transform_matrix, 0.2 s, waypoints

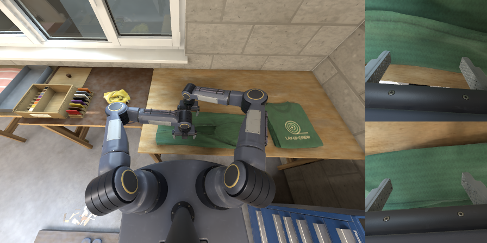R 522 -61 813, 0 0 -100, -8 -100 0, 110. L 354 -27 812, 0 0 -100, -3 -100 0, 110. Base. Head -2 61. Camera 40 -3 1583, 48 -2 -88, -4 -100 0
right matrix: 0.996 -0.085 -0.004 0.522 -0.085 -0.996 -0.002 -0.061 -0.004 0.002 -1.000 0.813; gripper: 0.110
left matrix: 1.000 -0.027 0.000 0.354 -0.027 -1.000 0.005 -0.027 0.000 -0.005 -1.000 0.812; gripper: 0.110
base: 0.000 0.000 0.000
head: -0.042 1.064

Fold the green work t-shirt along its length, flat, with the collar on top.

right matrix: 0.997 -0.075 0.003 0.520 -0.075 -0.997 -0.001 -0.055 0.003 0.001 -1.000 0.808
left matrix: 0.998 -0.067 -0.001 0.353 -0.067 -0.998 0.005 -0.027 -0.001 -0.005 -1.000 0.809
head: -0.044 1.063
